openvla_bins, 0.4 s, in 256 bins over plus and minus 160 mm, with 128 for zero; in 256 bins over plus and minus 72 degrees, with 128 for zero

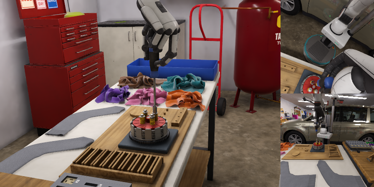R 45 -116 1021, -24 85 46, 81 43 -38, 26, tips 22 43 176, 34 92 178, 9 90 178, -14 61 79, -31 59 72. Base. Camera 506, -4 -95 -30

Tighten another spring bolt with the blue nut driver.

127 128 127 130 172 142 21 128 128 128 128 128 128 128 128 128 128 128 128 128 128 128 128 128 128
